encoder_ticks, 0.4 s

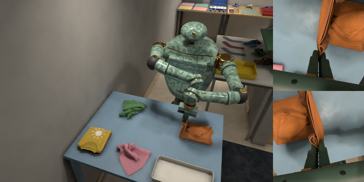R joints 110 -9 -103 93 126 -96 123, 371 101 163, 7 -7 -99, 10 -99 8, 4. L joints 86 30 -77 95 120 -115 -73, 508 114 161, 0 -8 -100, -11 99 -8, 4. Torso joints 308. Base. Camera 1441 261 1072, -71 -37 -60, -45 89 -2
3294,1945,877,3102,3483,959,3447,4,3032,2389,1173,3128,3414,744,1223,4,308,0,0,2048

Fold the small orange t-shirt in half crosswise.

3295,1940,877,3099,3484,959,3448,0,3031,2396,1175,3131,3417,745,1220,0,308,0,0,2048
